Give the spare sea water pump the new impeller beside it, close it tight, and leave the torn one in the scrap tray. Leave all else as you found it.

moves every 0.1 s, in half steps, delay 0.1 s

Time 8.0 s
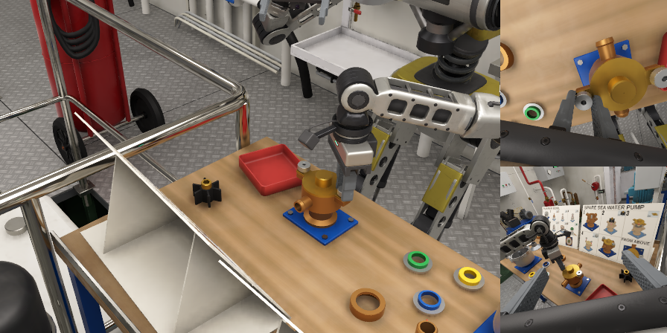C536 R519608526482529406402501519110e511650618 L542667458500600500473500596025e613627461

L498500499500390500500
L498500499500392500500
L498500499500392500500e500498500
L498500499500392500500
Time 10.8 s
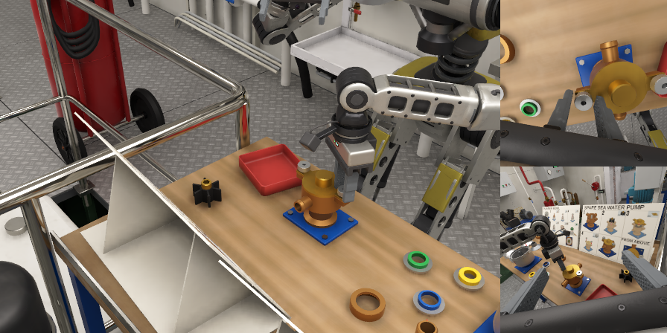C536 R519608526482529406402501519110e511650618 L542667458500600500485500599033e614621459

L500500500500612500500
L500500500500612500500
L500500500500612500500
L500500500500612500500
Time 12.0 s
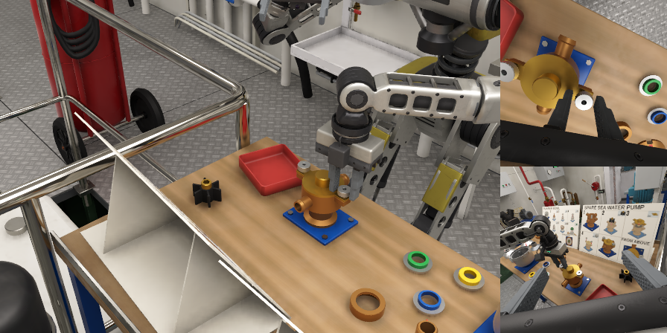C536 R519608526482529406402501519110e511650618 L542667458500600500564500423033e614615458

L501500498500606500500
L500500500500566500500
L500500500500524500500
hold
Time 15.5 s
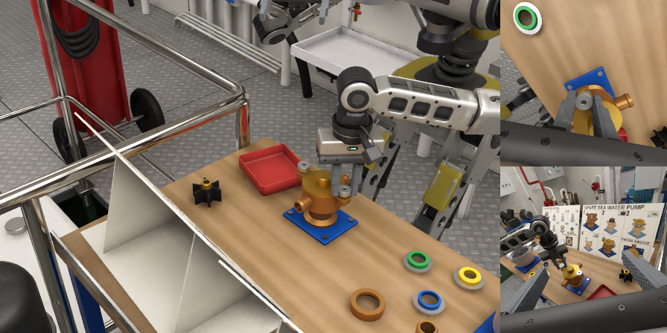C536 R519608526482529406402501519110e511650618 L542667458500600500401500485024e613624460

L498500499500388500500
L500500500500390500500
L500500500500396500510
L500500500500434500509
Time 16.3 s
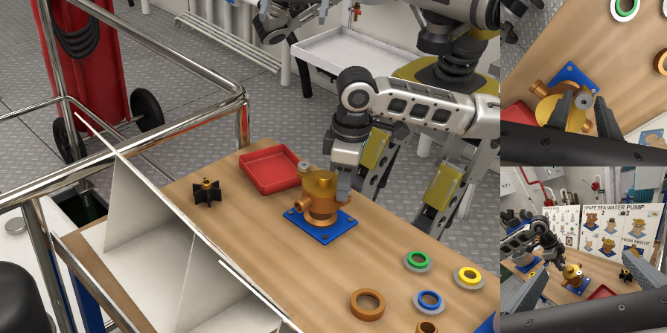C536 R519608526482529406402501519110e511650618 L542667458500600500471500404033e613628462

L501500498500588500500
L501500498500608500500
L500500500500612500500
L500500500498612499500
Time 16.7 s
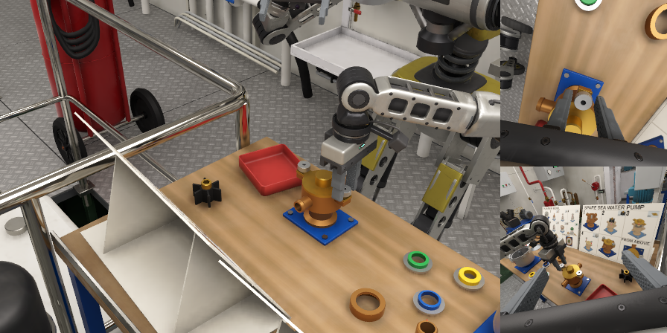C536 R519608526482529406402501519110e511650618 L542667458500600500426500433033e613626461

L500498500500612500500
L500500500500612500500
L500500500500612500500
L500500500500612500500
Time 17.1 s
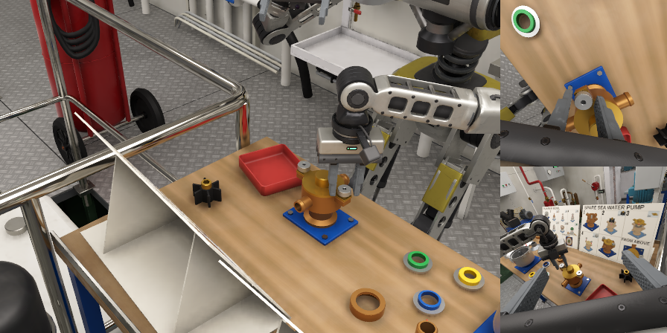C536 R519608526482529406402501519110e511650618 L542667458500600500400500509033e613623460

L500500500500612500500
L500500500500612500500
L500498500500612500500
L500500500500612500500
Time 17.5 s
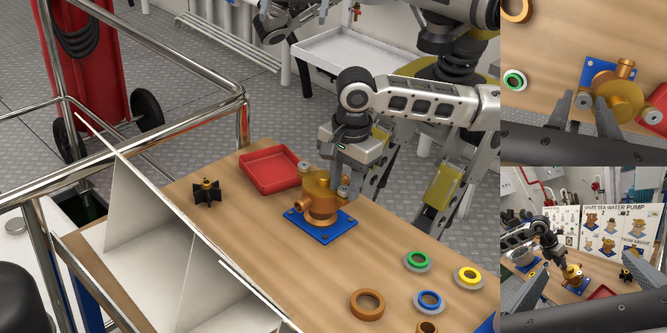C536 R519608526482529406402501519110e511650618 L542667458500600500440500580033e614621459

L500500500500612500500
L500500500500612500500
L500500500500612500500
L500500500500612500500
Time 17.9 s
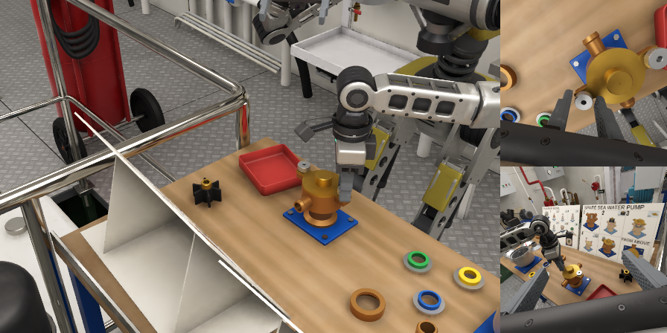C536 R519608526482529406402501519110e511650618 L542667458500600500519500598033e614619459

L500500500500612500500
L500500500500612500500
L500500500501612498500
L500500500501612498500
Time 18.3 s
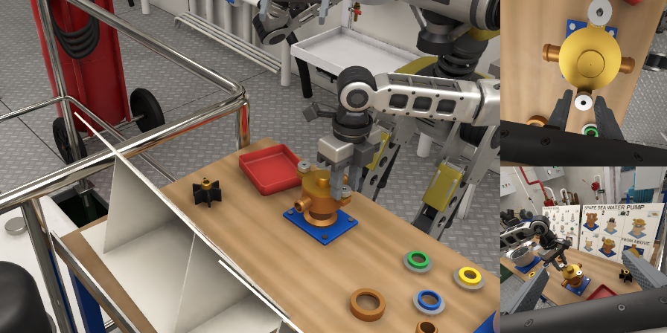C536 R519608526482529406402501519110e511650618 L542667458500600500585500552033e614617458

L500500500500612500500
L500500500500612500500
L498500499500612500500
L498500499500612500500
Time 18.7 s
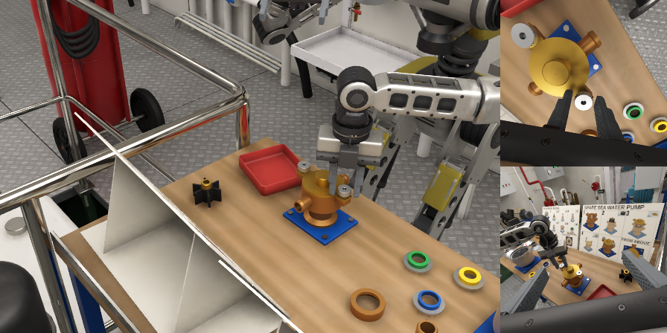C536 R519608526482529406402501519110e511650618 L542667458500600500596500472033e614616458

L500500500500614500500
L502500501500614500500
L500500500500604500500
L500500500500566500500
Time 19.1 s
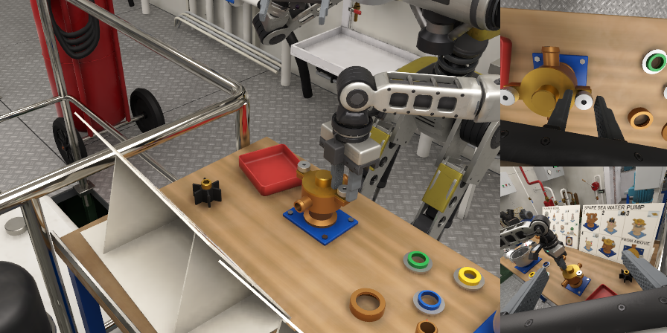C536 R519608526482529406402501519110e511650618 L542667458500600500534500406033e614614458

hold
hold
L500500500500500500467
hold
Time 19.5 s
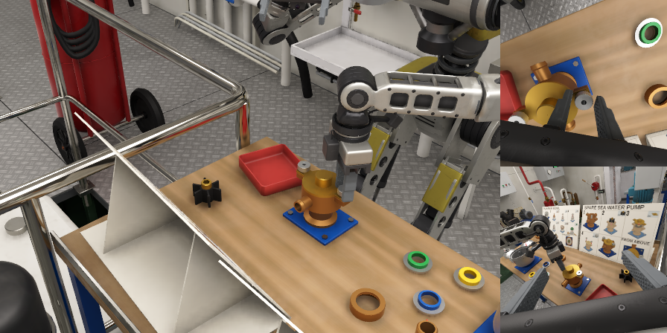C536 R519608526482529406402501519110e511650618 L542667458500600500515500401033e614614458

hold
hold
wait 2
L500500500500454500500
L500500500500406500500
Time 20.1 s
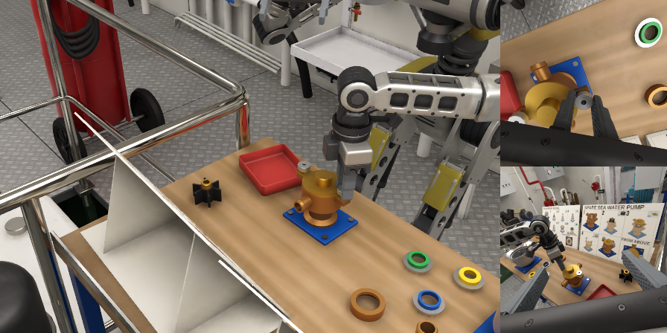C536 R519608526482529406402501519110e511650618 L542667458500600500515500401024e614614458

L500500500500388500500
L500500500500388500500
L500500500500388500500
L500500500500388500500
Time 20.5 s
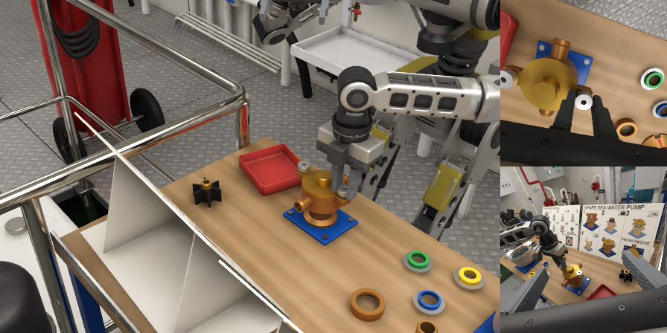C536 R519608526482529406402501519110e511650618 L542667458500600500585500447024e614616458

L500500500500388500500
L500500500500388500500e498516503
L500500500500388500500
L500498500500388500500
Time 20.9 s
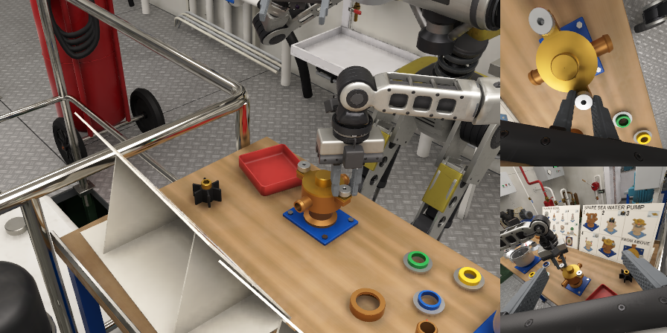C536 R519608526482529406402501519110e511650618 L542667458500600500599500516024e614617459

L500498500500388500500
L500498500500388500500
L498498499500388500500
L498498499500388500500
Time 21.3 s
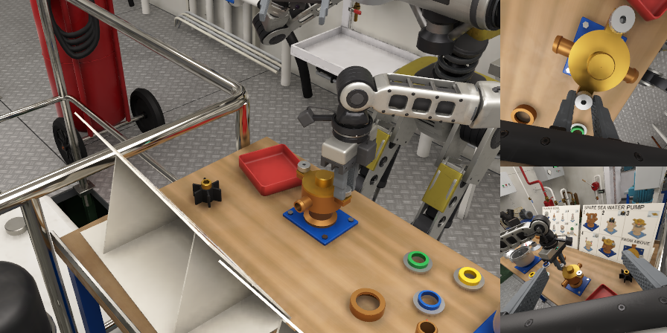C536 R519608526482529406402501519110e511650618 L542667458500600500555500584024e614619459

L498498499500388500500
L498498499500386500500
L498498499499386502500
L498498499499388502500
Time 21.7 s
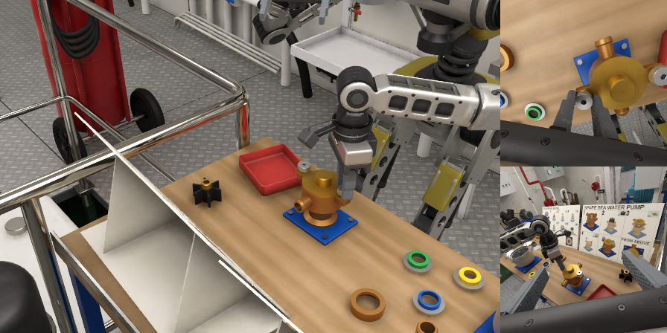C536 R519608526482529406402501519110e511650618 L542667458500600500474500597024e614621459

L498498499500388500500
L498498499500388500500
L498498499500388500500
L498498499500388500500
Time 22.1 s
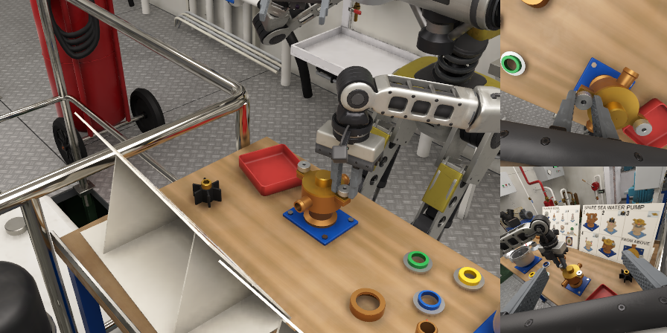C536 R519608526482529406402501519110e511650618 L542667458500600501411500546024e613623460

L498498499498388499500
L498498499498388499500
L498498499500388500500
L498498499500388500500
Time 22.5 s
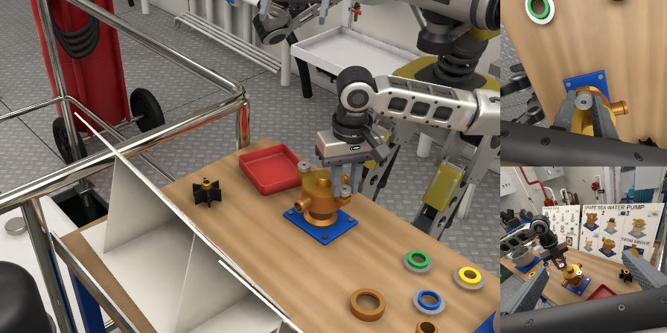C536 R519608526482529406402501519110e511650618 L542667458500600500406500466024e613625461

L500498500498388499500
L500498500500394500510
L500498500500434500509
L500500500500484500500
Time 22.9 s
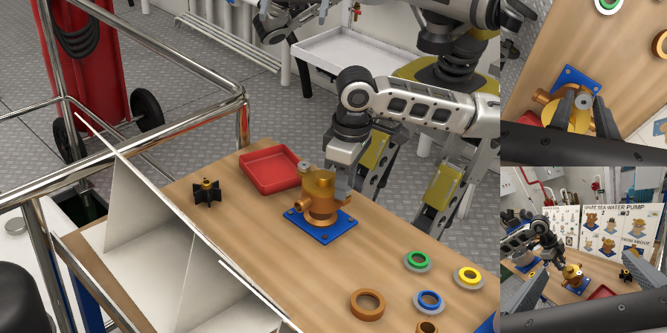C536 R519608526482529406402501519110e511650618 L542666458500600500467500406034e612627462

L500502500500542500500
L500502500500588500500
L501500498498608499500
L500498500500612500500
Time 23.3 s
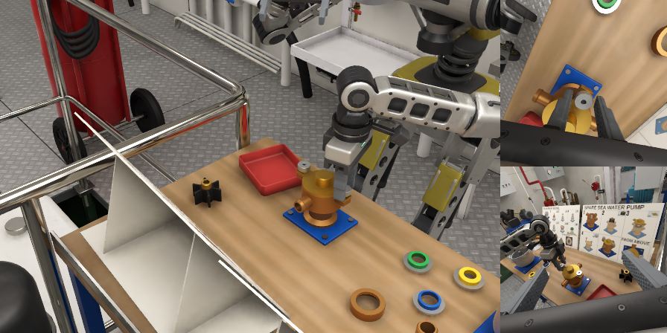C536 R519608526482529406402501519110e511650618 L542666458500600500433500425033e613626461

L500500500500612500500
L500500500500612500500
L500500500500612500500
L500500500500612500500
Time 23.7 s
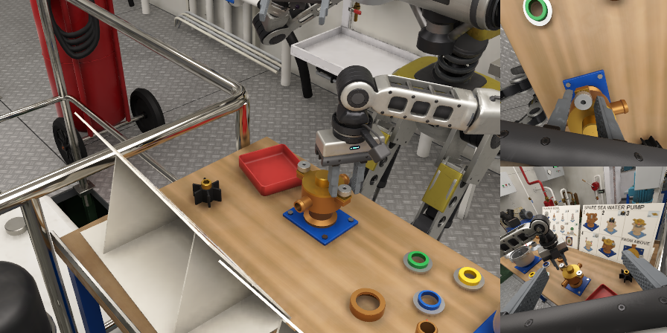C536 R519608526482529406402501519110e511650618 L542666458500600500401500489033e613624460

L500500500500612500500
L500500500500612500500
L500500500500612500500
L500498500500612500500
